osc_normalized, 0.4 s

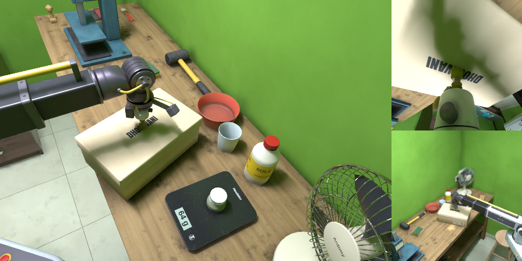R 534 -503 115, 0 0 -100, -98 -21 0, 0. Camera 66 -727 689, 66 9 -74, 24 -97 9

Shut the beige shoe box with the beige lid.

[0.000, 0.001, -0.013, 0.000, 0.000, 0.000, 1.00]
